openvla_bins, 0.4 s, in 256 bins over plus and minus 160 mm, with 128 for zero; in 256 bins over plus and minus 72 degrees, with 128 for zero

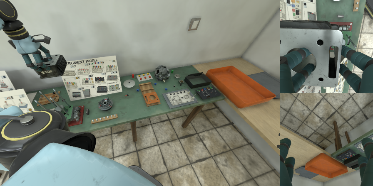R 483 170 280, 17 40 90, -85 -39 34, 112, tips 19 -66 131, 19 66 131, -19 66 131, -19 -66 131. L -462 -137 503, -3 60 80, 25 78 -58, 40, tips 19 27 130, 19 -29 131, -19 -29 131, -19 27 131. Base. Head 31 49. Camera 1460, 0 -66 -75

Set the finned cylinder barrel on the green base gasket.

128 128 128 128 128 128 255 128 128 128 128 128 128 128 128 128 128 128 128 125 136 126 128 128 128 58 128 128 128 128 128 128 128 128 128 128 128 128 128 128 128 128 128
